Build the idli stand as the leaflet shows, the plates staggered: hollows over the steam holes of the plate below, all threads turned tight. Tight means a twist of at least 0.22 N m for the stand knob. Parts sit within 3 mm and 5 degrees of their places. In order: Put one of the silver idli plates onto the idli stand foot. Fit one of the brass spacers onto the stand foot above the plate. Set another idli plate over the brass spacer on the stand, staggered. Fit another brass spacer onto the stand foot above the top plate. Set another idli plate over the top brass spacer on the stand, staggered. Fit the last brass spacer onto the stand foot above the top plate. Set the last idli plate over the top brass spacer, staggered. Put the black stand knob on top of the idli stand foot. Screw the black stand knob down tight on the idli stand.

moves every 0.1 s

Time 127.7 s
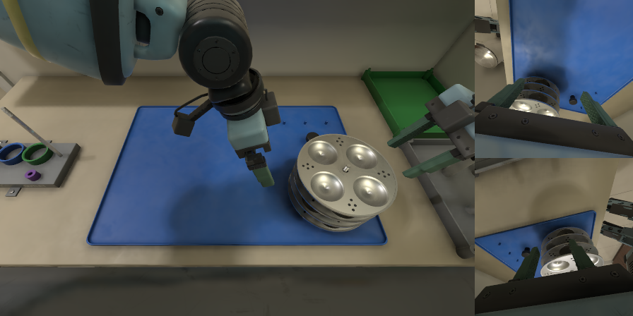C556 R575588304461592500500500400058e640545238 L510583305532595502493500600110e422506294 E500556

R493513535501486501500e486502538 L464506507500483500500
R486513534501487501500e483501539 L464506507500483500500e470500491
R481513532501487501500 L464506507500483500500e468505492
R476513529500488501500 L464506508500483500500e467511493
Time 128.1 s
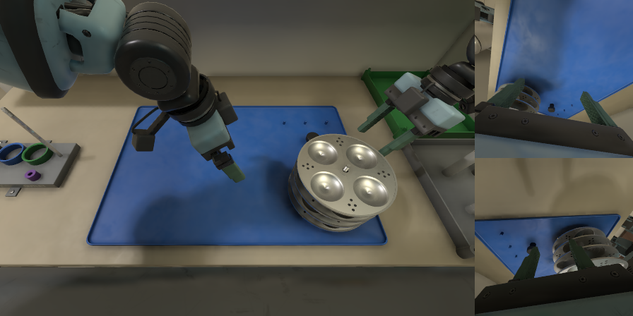C556 R569594318460591492521500402058e633546255 L494586309531594511468500595110e408505290 E500556

R474513526500488501500 L464506508500483500500e467511491
R471513524500488501500 L464506507500483500500e467513490
R470513521500489501500 L464506506500483500500e469514489
R470513518500489501500 L465506507500483500500
